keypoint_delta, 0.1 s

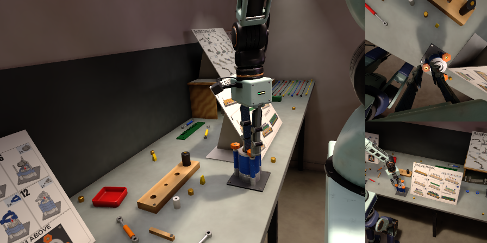R 152 282 586, 0 100 0, -28 0 96, 25. Base. Camera 411, -4 31 95, 99 12 0

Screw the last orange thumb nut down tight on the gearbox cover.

R501500499482500514518500487 B500500500
